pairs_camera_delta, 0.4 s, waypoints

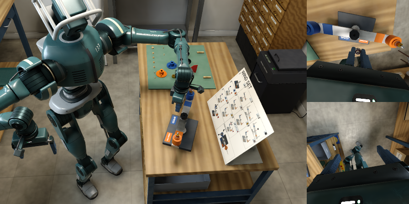R -440 194 1043, -4 68 73, -98 11 -16, 110. L 119 27 1291, -4 68 73, -36 68 -64, 17. Base. Camera 1182, 4 -67 -74

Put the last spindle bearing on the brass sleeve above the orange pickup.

R: position x=+0 y=+0 z=+1 rotation rx=+0.1 ry=+0.0 rz=+0.0 | L: position x=-2 y=+63 z=-84 rotation rx=-0.4 ry=+0.2 rz=-0.1 grip=-17 | base forward=+0 left=+0 turn_left=+0.0
